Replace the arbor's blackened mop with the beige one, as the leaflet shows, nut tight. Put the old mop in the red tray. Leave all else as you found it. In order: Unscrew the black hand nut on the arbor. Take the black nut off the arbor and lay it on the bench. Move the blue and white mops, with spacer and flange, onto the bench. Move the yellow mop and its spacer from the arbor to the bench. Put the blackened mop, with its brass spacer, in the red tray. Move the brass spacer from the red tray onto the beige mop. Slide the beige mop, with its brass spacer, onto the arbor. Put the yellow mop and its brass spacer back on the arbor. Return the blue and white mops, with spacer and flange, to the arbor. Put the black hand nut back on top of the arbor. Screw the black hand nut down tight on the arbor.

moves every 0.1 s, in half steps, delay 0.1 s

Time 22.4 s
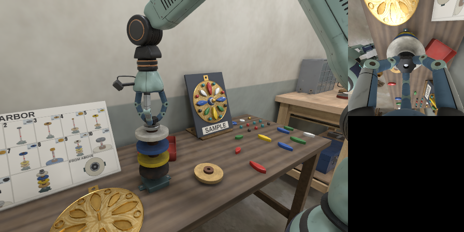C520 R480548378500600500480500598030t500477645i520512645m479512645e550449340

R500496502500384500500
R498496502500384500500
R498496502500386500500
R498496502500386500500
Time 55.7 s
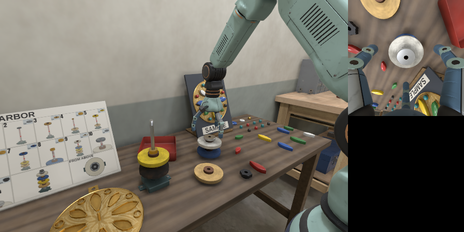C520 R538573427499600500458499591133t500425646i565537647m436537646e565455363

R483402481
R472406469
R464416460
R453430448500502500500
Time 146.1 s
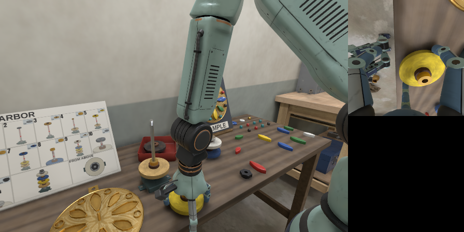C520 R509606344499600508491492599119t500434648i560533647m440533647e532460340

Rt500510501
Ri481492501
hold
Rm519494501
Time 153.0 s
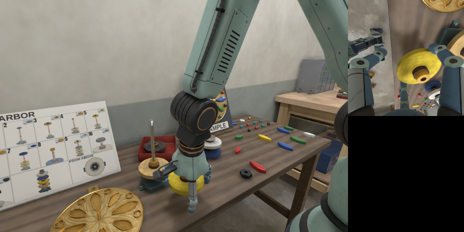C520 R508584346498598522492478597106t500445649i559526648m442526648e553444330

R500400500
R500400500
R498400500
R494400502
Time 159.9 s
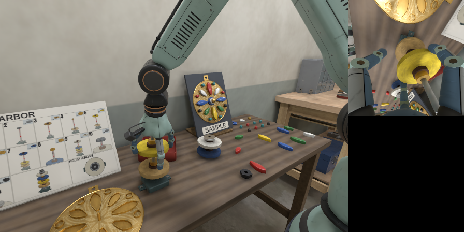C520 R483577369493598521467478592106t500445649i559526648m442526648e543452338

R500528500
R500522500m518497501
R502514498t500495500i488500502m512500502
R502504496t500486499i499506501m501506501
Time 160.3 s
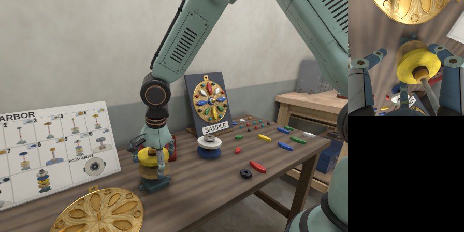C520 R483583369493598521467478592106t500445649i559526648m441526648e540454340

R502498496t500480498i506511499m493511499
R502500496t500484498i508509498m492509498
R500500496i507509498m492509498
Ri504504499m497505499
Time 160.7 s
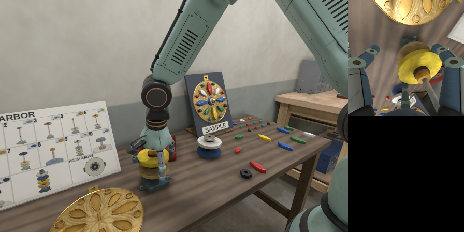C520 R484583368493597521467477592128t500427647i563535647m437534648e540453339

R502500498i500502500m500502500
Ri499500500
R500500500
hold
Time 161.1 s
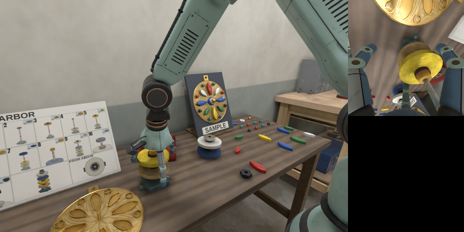C520 R484583368493597521467477592137t500424647i566539647m434538647e541453339

R500496500
R500476500
R500452500
R500430500
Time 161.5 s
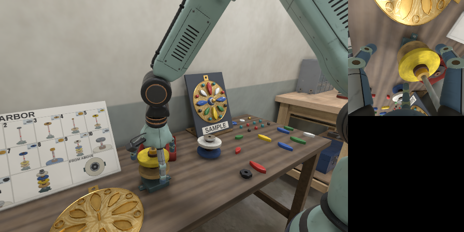C520 R484579368493597521467478592136t500424647i566538647m434538647e542452339

R500414500
R500412500
R500412500
R500412500
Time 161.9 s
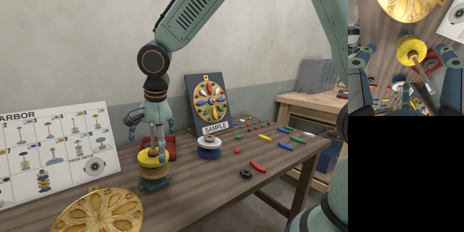C520 R484558368492597521467477592136t500424647i566538646m434538647e555444333

R500410500
R502418504
R506426508t500505500i496497500m504498500
R521454525498500498500
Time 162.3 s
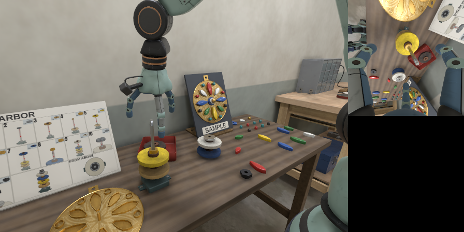C520 R485540368492597521467477592134t500425647i565538647m435538647e564441330

R538476544496498498500i496497500
R553492561494496496500i499500500
R566498575492496496500t500502501i494497501m505497501
R570500580492498496500t500501500i499500500m502499500
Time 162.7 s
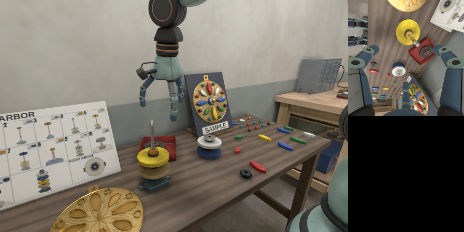C520 R496537381493598516464483592125t500429647i561535647m438536647e569440331

R570500580494498494500t500503501i493496501m506496501
R572502580494498494500t500499499i501500499m499501499
R570504578494496496500t500499499i502501499m498501499
R572510580492496496500t500499499
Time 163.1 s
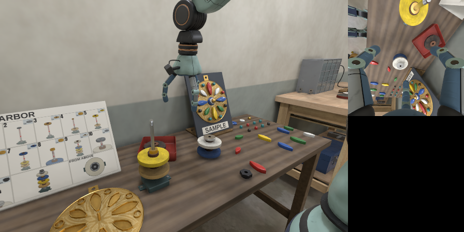C520 R510537396495599511462488592119t500431647i557533647m442534647e570440333

R568520579492498494500
R566534577492496494500
R562546573492496494500
R556560565494498494500
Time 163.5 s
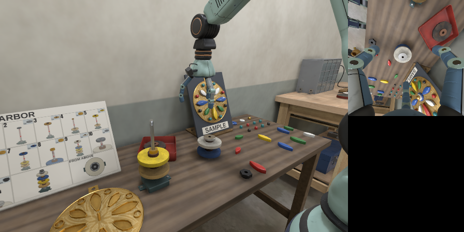C520 R525543413498600503459496591123t500430646i560535646m439535646e569443342

R547574556496498496500
R540588544
R530596532
R521600523
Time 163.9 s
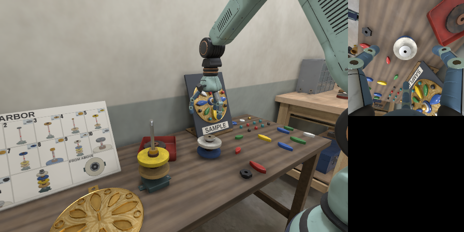C520 R536560425500600499458501591123t500430646i560535646m439535646e566450356

R513598515
R504576506
R500552500
R500526500
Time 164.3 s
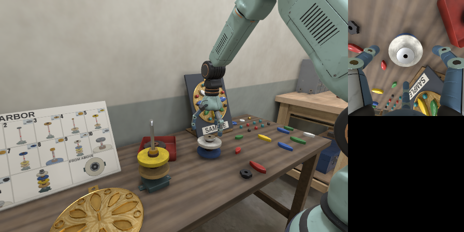C520 R538580427500600500458500591123t500430646i560535646m439535646e563459368

R500508500
hold
hold
R500500500
hold
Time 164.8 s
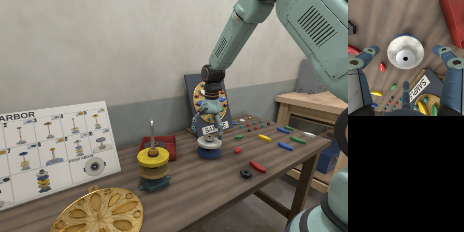C520 R538581427500600500458500591123t500430646i560535646m439535646e563459368

hold
R500518500
R500536500
R500548500
R502552500
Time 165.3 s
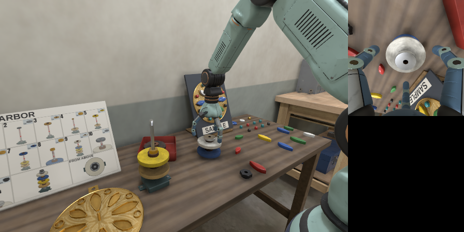C520 R538586427500600500458500591123t500430646i560535646m439535646e562461370

R502554500
R500554500
R498548500
R500544500
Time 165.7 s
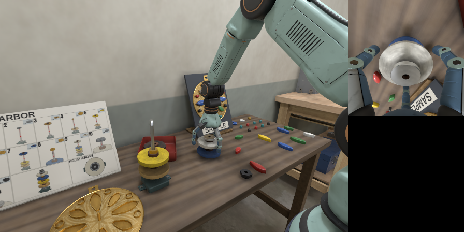C520 R538600427500600500458500591123t500430646i560535646m439535646e559469377

R500536500
R500526500
R500512500
hold
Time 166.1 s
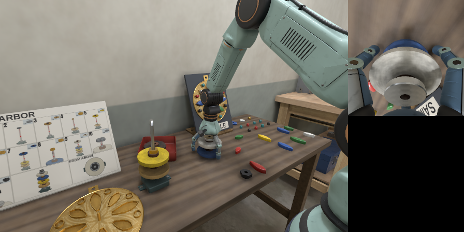C520 R538605427500600500458500591123t500430646i560535646m439535646e558472379

hold
Rt500514500i489493500m511494500
hold
Rm510494500
Rt500499500i498499501m502499501
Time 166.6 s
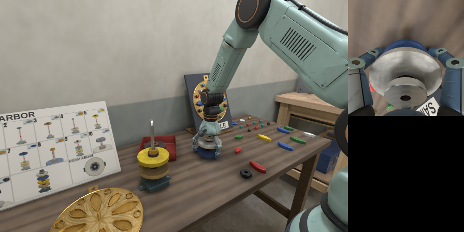C520 R538605427500600500458500591105t500440647i552530646m447531646e558472379

R500500500t500505501i490495501m509494501
Rt500511501i483490501m517490501
Rt500513500i482490500m518489500
hold
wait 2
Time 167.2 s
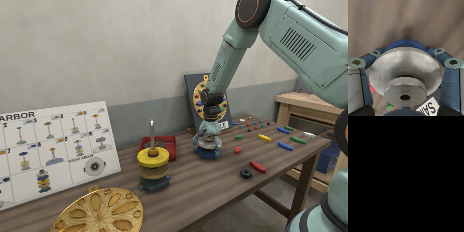C520 R538605427500600500458500591103t500440647i551529647m448530647e558472379

R500486500
R500468500
R500446500
R500426500
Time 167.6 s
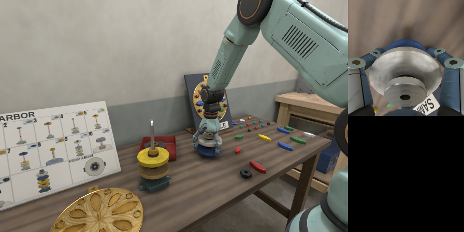C520 R538601427500600500458500591103t500440647i551529647m447530647e559470378

R500410500
R500402500
R500398500
R500398500
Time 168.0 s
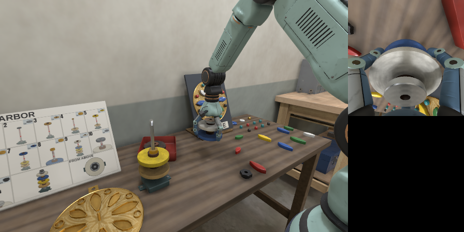C520 R538581427500600500458499591103t500440647i551529647m447530647e562460369

R500396500
R498396496
R489398491
R479400483
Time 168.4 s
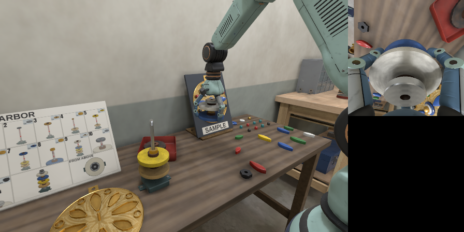C520 R537556426500600500458499591103t500440647i551529647m447530647e567450356

R464410472
R452422460498502500500i484490499
R439440449498504500500
R431458440500504500500
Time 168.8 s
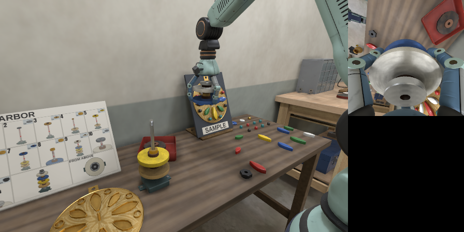C520 R527539418500600500459500591103t500440647i551529647m447530647e568445347

R427476436500504500500
R424488434498504500500
R422496434498504500500
R422498434
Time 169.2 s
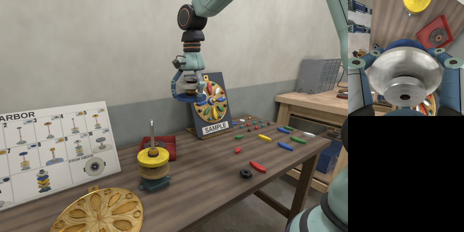C520 R513535405501600500462500592103t500440647i551528647m448530647e566444342

R420498432500502502500
R422498434500504502500
R420498432498504502500
R424498434498504502500
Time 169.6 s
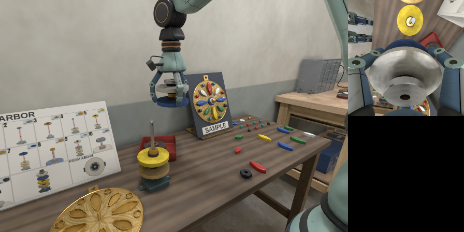C520 R495535390500600501464499593103t500440647i551528647m448530647e561444340

R433500441
R445504453
R466514472
R485522489498502500500
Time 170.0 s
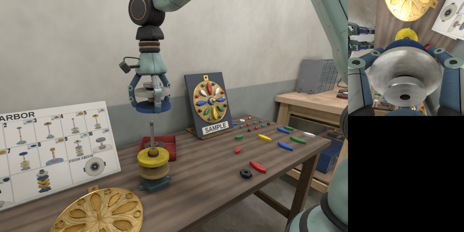C520 R481537378500600500465500594103t500440647i551528647m448530647e554446338

R496514496
R500504498
R500498500500500502500
hold
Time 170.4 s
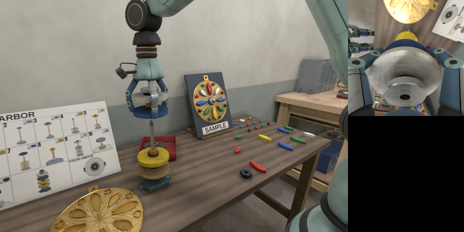C520 R480539378500600500466500594103t500440647i551528647m448530647e553447339

R502500500
R500506502
R498512502502498500500
R500514502
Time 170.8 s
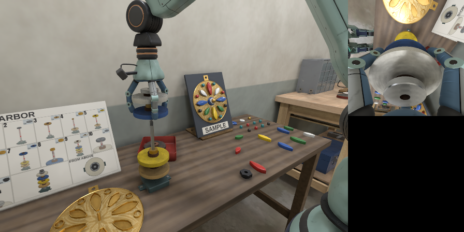C520 R480541378500600500466500594103t500440647i551528647m448530647e552447339

R500514500
R500512500
R500510500
R502506500
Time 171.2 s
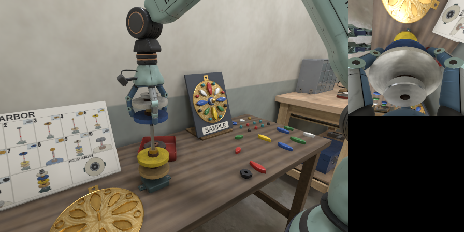C520 R480545378500600501465499594103t500440647i551528647m448530647e551448340

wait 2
R500496500
R500498500
R500512500
R500526500
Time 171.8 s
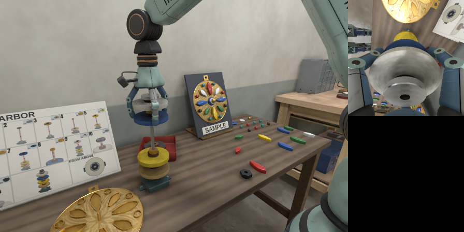C520 R480545378500600501465499594103t500440647i551528647m448530647e551448340

R500526500
R500522500
R500520500
R500518500
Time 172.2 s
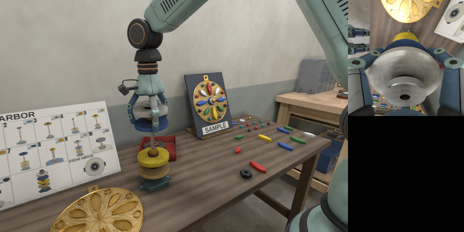C520 R480552378500600501465499594103t500440647i551528647m448530647e549450341

R500518500
R500520500
R500522500
R500522500
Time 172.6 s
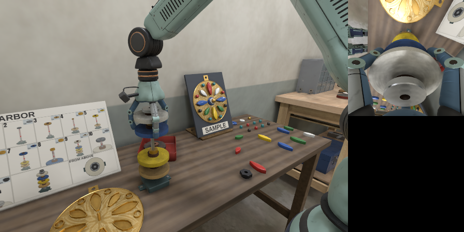C520 R480556378500600501465499594103t500440647i551528647m448529647e547451342

R500522500
R500522500
R500522500
R500520500t500513500i484490499m516490500
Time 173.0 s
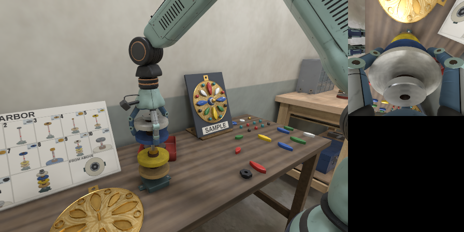C520 R480562378500600501465499594103t500440647i551528647m448529647e545453344

R500520500
R502522500
R500522500
R500522500t500510500i488493500m512492500
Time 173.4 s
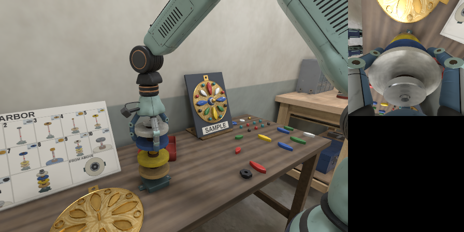C520 R480567378500600501465499594103t500440647i551528647m448529647e543454344

R500512500t500503500i496498500m504497500
Rt500499500i501501500m499501500
Rt500497500i503502500m497502500
Rt500495500i504502500m496503500
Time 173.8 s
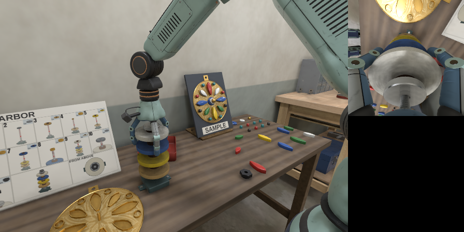C520 R480570378500600501465499594107t500438647i553529647m446530647e542455345

Rt500489500i510506500m490506500
Rt500492500i508505500m494504500
hold
hold
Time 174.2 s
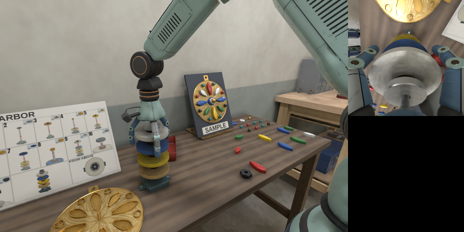C520 R480570378500600501465499594126t500428647i561534647m438535647e542455345

Rt500501500
hold
Ri500501500
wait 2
R500478500
R500454500
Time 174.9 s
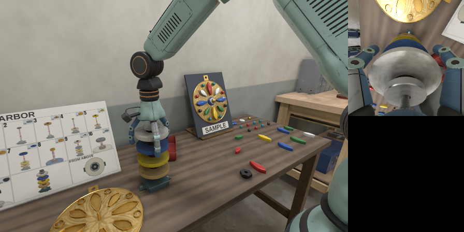C520 R480569378500600501465499594125t500429647i561535647m439535647e543454345

R500434500
R502420500
R500416500
R500418500t500506500i496498500m504498500
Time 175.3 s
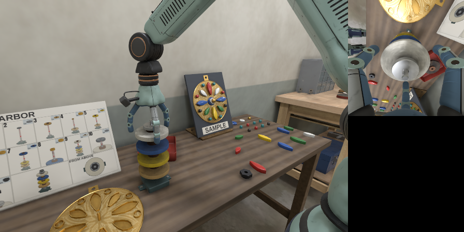C520 R480553378499600501465499594125t500429647i562535647m439535647e549449341

R504424500t500512500i491495500m509495500
R514440501i491495500m509495500
R538462504t500507500i491495500m509495500
R560482507500498500500t500504500i491495500m509495500
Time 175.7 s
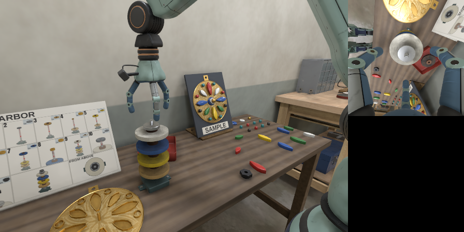C520 R483538378499600501465499594106t500440647i554531647m447530647e556445338

R581494508t500503500i491495500m509495500
R597498509500496498500t500505500i491495500m509495500
R603500511t500507500i490494500m510495500
R601502511500496498500t500508500i490494500m510495500
